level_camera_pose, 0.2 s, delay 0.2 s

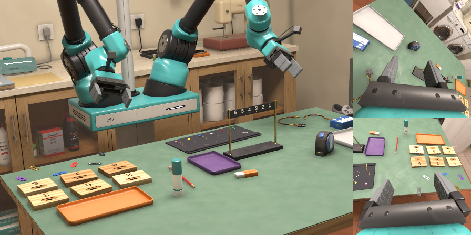R -221 434 1782, 28 49 -83, -84 -28 -46, 94. L 350 383 1867, 45 52 -73, -62 -40 -67, 60. Camera 1401, -1 27 96, 100 5 0
R445608696528549417416472454094 L587596717545552427438460433060

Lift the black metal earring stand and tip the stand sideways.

L573611706542557429424479438060
